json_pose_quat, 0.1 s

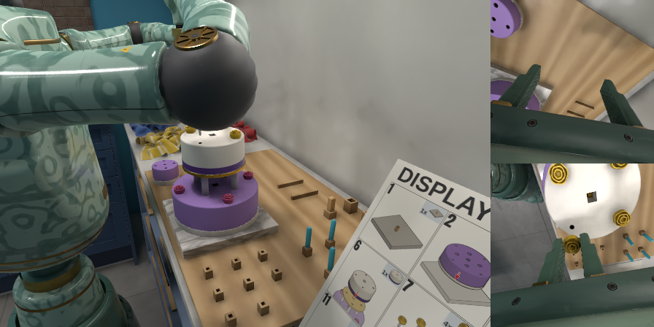R 356 -149 273, 0 0 -100, 100 9 0, 22. L 452 195 193, 5 -18 -98, 94 34 -1, 80. Base. Camera 256 -721 431, 29 87 -40, 95 -32 -1
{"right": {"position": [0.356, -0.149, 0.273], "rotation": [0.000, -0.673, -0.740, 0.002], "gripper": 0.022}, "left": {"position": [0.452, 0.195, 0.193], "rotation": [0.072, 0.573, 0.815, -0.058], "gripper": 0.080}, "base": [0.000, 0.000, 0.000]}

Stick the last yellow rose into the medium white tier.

{"right": {"position": [0.356, -0.144, 0.269], "rotation": [0.002, -0.672, -0.740, -0.001], "gripper": 0.001}, "left": {"position": [0.451, 0.195, 0.193]}}
